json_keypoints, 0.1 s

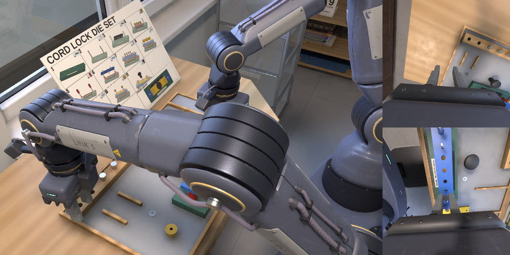R 395 -51 133, 0 0 -100, 100 0 0, 14. L 530 293 161, 0 0 -100, 24 -97 0, 32. Base. Camera 147 561 740, 35 -65 -67, -88 -47 0
{"right": {"points": [394.7, -50.8, 253.2, 377.3, -51.1, 133.3, 411.7, -51.1, 133.2]}, "left": {"points": [530.0, 292.9, 280.8, 536.0, 267.9, 160.8, 523.5, 318.2, 160.9]}, "base": [0.0, 0.0, 0.000]}

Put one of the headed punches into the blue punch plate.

{"right": {"points": [394.6, -50.9, 245.7, 384.5, -51.2, 125.7, 404.5, -51.2, 125.7]}, "left": {"points": [529.8, 293.0, 280.9, 535.8, 267.9, 160.9, 523.3, 318.2, 160.9]}, "base": [0.1, 0.2, 0.000]}
